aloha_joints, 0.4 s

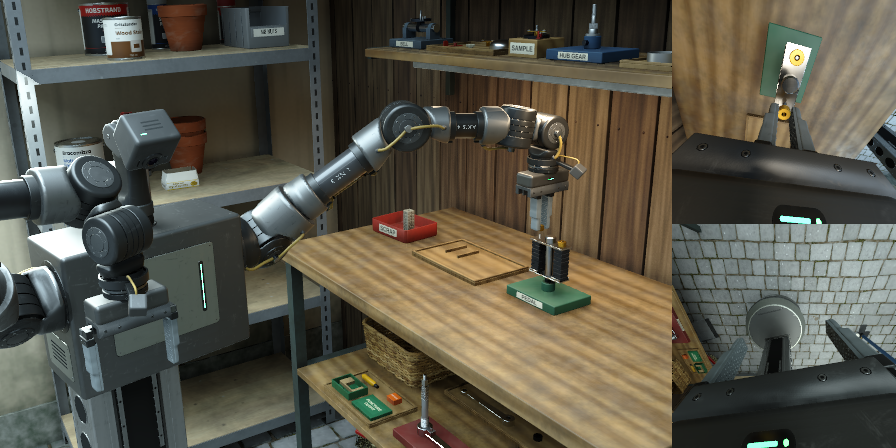R joints 138 29 -94 131 -74 44 -162, 351 -164 155, 0 0 -100, 0 -100 0, 110. L joints -33 140 -40 51 -19 79 -84, 403 777 171, 0 0 -100, -20 -98 0, 16. Torso joints 562. Base. Camera 1298 -552 679, -73 61 -30, 65 76 -4
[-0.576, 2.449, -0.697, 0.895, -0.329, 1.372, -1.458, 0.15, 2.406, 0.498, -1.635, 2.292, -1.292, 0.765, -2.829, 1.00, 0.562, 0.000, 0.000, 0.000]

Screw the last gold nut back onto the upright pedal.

[-0.575, 2.448, -0.695, 0.901, -0.330, 1.364, -1.457, 0.00, 2.405, 0.498, -1.635, 2.292, -1.291, 0.765, -2.828, 1.00, 0.562, 0.000, 0.000, 0.000]
